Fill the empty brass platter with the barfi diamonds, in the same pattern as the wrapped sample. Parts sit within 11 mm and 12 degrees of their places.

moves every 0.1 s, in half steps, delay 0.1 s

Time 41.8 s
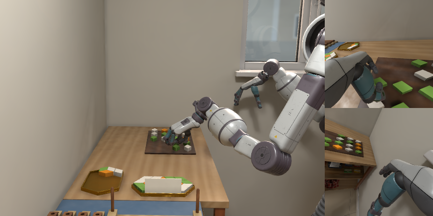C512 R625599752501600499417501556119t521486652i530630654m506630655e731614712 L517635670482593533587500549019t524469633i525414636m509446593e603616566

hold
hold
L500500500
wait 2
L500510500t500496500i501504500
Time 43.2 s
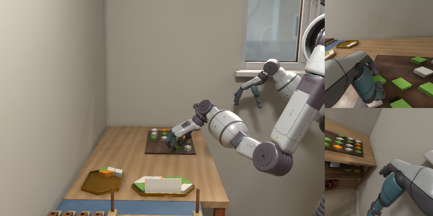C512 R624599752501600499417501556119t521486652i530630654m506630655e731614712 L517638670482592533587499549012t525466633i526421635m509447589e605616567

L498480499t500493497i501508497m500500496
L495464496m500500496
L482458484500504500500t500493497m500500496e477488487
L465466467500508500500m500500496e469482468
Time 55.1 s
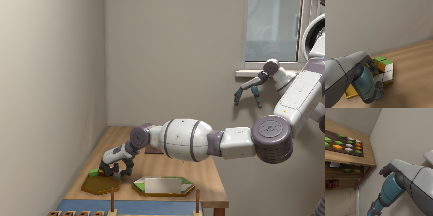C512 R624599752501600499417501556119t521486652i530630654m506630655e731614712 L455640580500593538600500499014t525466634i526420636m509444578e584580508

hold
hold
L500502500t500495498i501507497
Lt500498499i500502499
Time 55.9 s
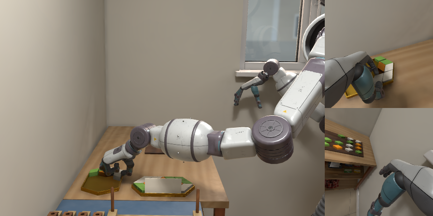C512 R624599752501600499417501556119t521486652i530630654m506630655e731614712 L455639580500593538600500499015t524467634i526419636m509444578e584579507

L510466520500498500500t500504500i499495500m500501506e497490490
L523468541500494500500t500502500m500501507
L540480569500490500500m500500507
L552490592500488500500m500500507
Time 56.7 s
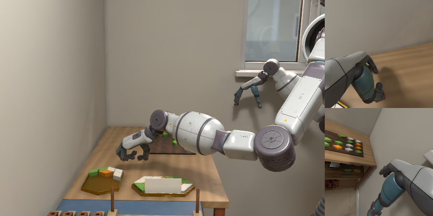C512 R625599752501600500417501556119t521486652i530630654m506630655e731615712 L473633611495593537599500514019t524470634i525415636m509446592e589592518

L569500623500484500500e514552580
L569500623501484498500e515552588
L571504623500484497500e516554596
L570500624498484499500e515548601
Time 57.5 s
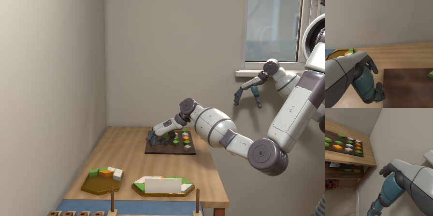C512 R625599752501600499417501556119t521486652i530630654m506630655e731614712 L501633660487592536593499537020t524470634i525414636m509445592e596611557

L567500622500484500500e521520616
L565502615500486500500e523514610
L556510597500488500500e523508594
L543514575500490500500e519504573
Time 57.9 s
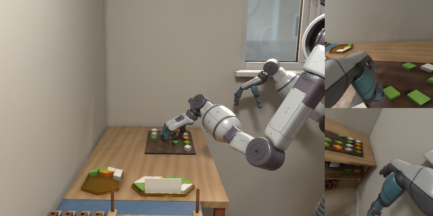C512 R625599752501600500417501556119t521486652i530630654m506630655e731614712 L514633683483592535589499546020t524470634i525414636m509445592e601614579

L528518545498494499500e506500541
L514512524e493496515
Le490496500
hold
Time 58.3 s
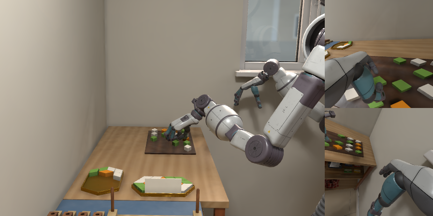C512 R624599752501600500417501556119t521486652i530630654m506630655e731614712 L517636690482593533587499549020t524470634i525414636m509445592e601614584

hold
hold
hold
hold
L502510501500498500500t500498500i500503500
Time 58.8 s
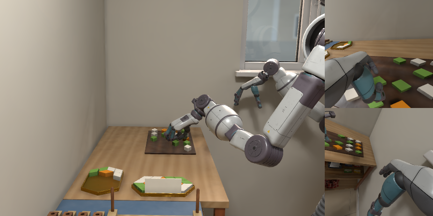C512 R625599752501600499417501556119t521486652i530630654m506630655e731614712 L517636690482593534587499549020t524470634i525414636m509445592e601614584

L503518502t500495500i501506500
L503518502
Li501506500
Lt500500499i500503500
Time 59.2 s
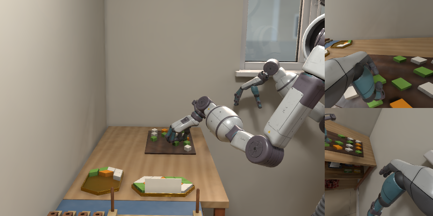C512 R625599752501600499417501556119t521486652i530630654m506630655e731614712 L518638690482593533587499549013t524466634i526420636m509445592e602615584

Li500503498
Lt501496498i501505497m500500496
Lt501493497i501507496
L500496500m500500496
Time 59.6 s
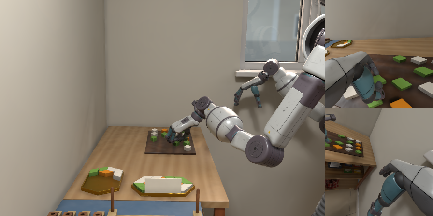C512 R624599752501600499417501556119t521486652i530630654m506630655e731614712 L518638690482593533587499549013t524466633i526421635m509445590e602615584

L500480500t501492497i502509497m500500496
L497462498m500500496
L486458482500502500500m500500496e481490482
L474468459500506500500
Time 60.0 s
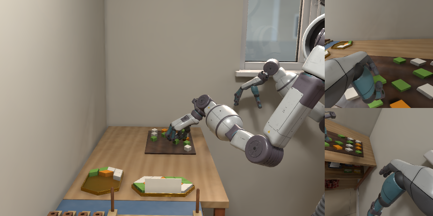C512 R624599752501600499417501556119t521486652i530630654m506630655e731614712 L517633690482592534587499549012t525466634i527422636m509445585e600614584

L455482428500510500500m500500496
L440494405500514500500e475490409
L428500387500516500500m500500496e471484391
L423498381500516500500e472476384
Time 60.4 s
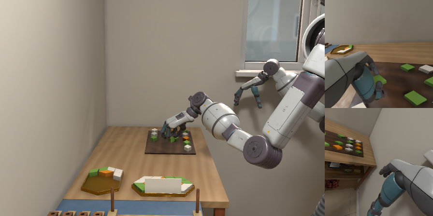C512 R625599752501600499417501556119t521486652i530630654m506630655e731614712 L508630674484593534590500543012t525466634i527422636m509445581e595611567

L421500377500516500500e476470385
L420498376502516501500e478466386
L421500377502518501500e480460390
L421502377500518500500e481456395
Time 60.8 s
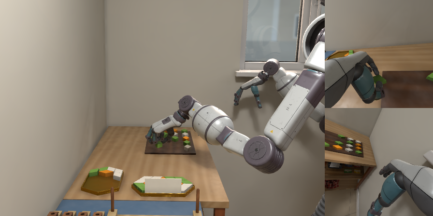C512 R625599752501600499417501556119t521486652i530630654m506630655e731615712 L492630650488593536595500532012t525466634i527422636m509445579e590604544

L420498376500516500500e481450401
L420502376501516498500e482448407
L420500376503516500500e481444414
L421500377502516501500e482442422
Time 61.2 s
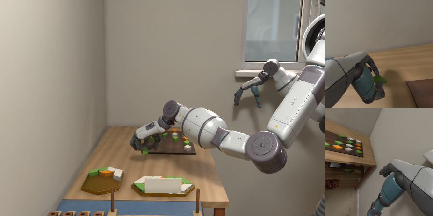C512 R625599752501600499417501556119t521486652i530630654m506630655e731615712 L476630625493593537598499520012t525466634i527422636m509445579e586594525

L421500377502516501500
L420500376500516500500
L421502377500516500500
L424502384500516500500
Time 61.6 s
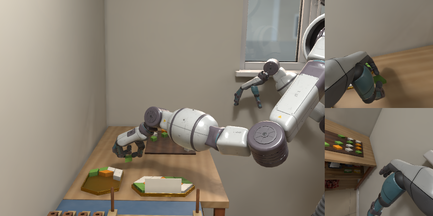C512 R625599752501600499417501556119t521486652i530630654m506630655e731614712 L460630600497593537600499508012t525466634i527422636m509445579e581582513

L437512402502512501500
L451518423502510501500
L472520452
L485510478499502502500
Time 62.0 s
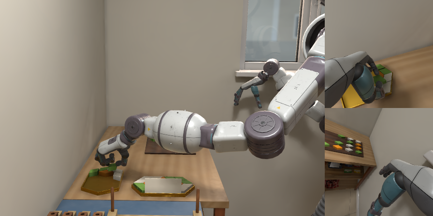C512 R624599752501600499417501556119t521486652i530630654m506630655e731614712 L447633581501592538600499499012t525466634i527422636m509445579e578576511

L495508493
hold
hold
hold
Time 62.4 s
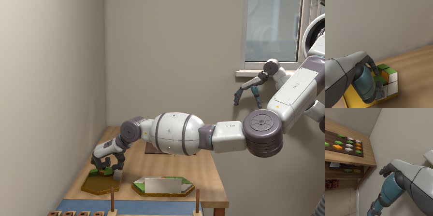C512 R624599752501600499417501556119t521486652i530630654m506630655e731614712 L447634580500593538600500499012t525466634i527422636m509445579e578576512

hold
L500504500
L500510500
L499518502
L499524502
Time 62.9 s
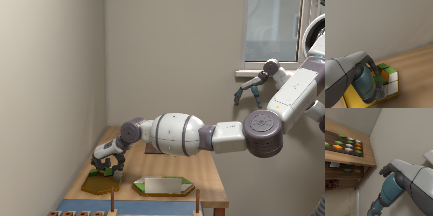C512 R625599752501600499417501556119t521486652i530630654m506630655e731614712 L447636580500593538600500499012t525466634i527422636m509445579e578577512

L499520504
L502510507
L502502507
hold
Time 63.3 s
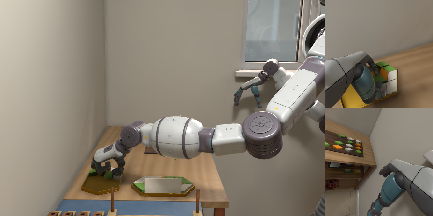C512 R624599752501600499417501556119t521486652i530630654m506630655e731614712 L447638581500593538600500499012t525466634i527422636m509445579e578578514

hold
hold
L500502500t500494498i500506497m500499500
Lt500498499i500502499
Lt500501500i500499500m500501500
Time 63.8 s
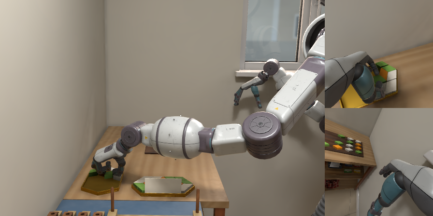C512 R625599752501600499417501556119t521486652i530630654m506630655e731614712 L447638581500593538600500499012t525466634i526422636m509445579e578578514

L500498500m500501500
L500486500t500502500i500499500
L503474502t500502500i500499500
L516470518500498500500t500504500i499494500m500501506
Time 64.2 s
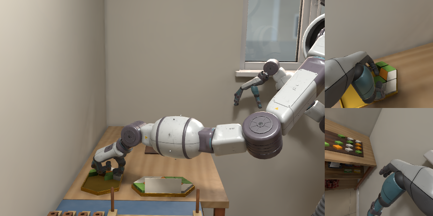C512 R624599752501600499417501556119t521486652i530630654m506630655e731614712 L447637581500593538600500499014t525467634i527420636m509445579e578577513

L536478536500494497500i499494499m500500507
L562488564501490498500t500501500m500500508
L580494586500486500500m500500508e535532494
L598500602500484500500
